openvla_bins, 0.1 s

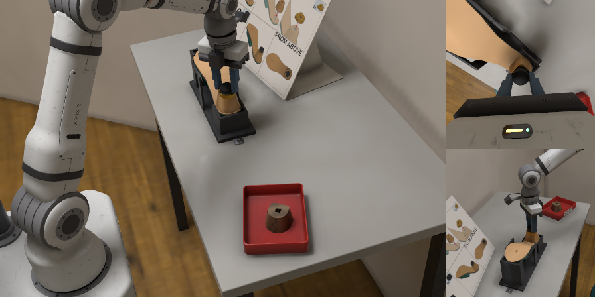R 8 -152 1460, 8 76 65, 88 25 -40, 35. Camera 957, -9 -76 -65

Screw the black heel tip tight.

128 128 128 128 128 128 115
